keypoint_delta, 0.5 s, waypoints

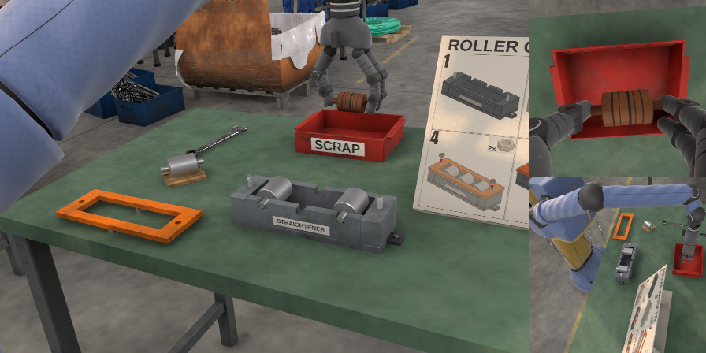R 149 350 1121, -1 100 0, 81 0 -58, 84, tips 0 -43 177, 15 62 179, -15 64 178. Base. Camera 1306, -4 42 91, 100 8 0

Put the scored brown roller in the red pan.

R501502501512500492491500512t500522495i500472498m500500500 B500500500
